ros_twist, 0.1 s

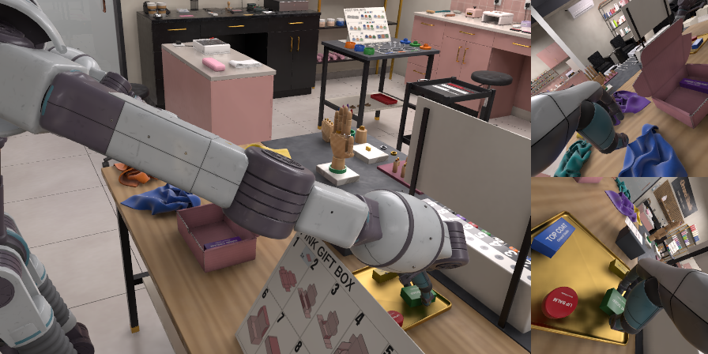R 817 -418 31, 33 -4 -94, 14 99 0, 44, tips 21 24 153, 29 88 155, 5 89 155. L 429 278 183, 19 -6 -98, -93 30 -20, 31, tips 21 -32 153, 30 -83 154, 6 -83 154. Base. Camera 36 -1096 794, 42 80 -44, 89 -45 3

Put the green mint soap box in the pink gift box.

right_twist: {linear: {x: 0.000, y: 0.000, z: 0.010}, angular: {x: 0.00, y: 0.00, z: 0.00}}
right_gripper: {position: 0.028}
right_thumb: {thumb_x: 0.000, thumb_y: 0.011, thumb_z: -0.004}
right_index: {index_x: 0.000, index_y: 0.000, index_z: 0.000}
right_middle: {middle_x: 0.000, middle_y: 0.011, middle_z: -0.004}
left_twist: {linear: {x: 0.000, y: 0.000, z: 0.000}, angular: {x: 0.00, y: 0.00, z: 0.00}}
left_gripper: {position: 0.031}
left_thumb: {thumb_x: 0.000, thumb_y: 0.000, thumb_z: 0.000}
left_index: {index_x: 0.000, index_y: 0.000, index_z: 0.000}
left_middle: {middle_x: 0.000, middle_y: 0.000, middle_z: 0.000}
cmd_vel: {linear: {x: 0.000, y: 0.000}, angular: {z: 0.00}}
